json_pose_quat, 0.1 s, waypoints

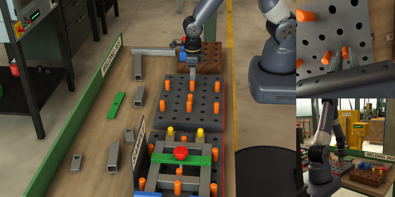R 405 77 68, 0 0 -100, 0 -100 0, 18. Base. Camera 315 1428 842, 17 -82 -54, -98 -17 -6
{"arm": {"position": [0.405, 0.077, 0.068], "rotation": [0.000, -1.000, -0.001, 0.002], "gripper": 0.018}, "base": [0.000, 0.000, 0.000]}

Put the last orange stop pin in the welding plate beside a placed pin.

{"arm": {"rotation": [0.000, -1.000, 0.004, 0.005], "gripper": 0.024}}
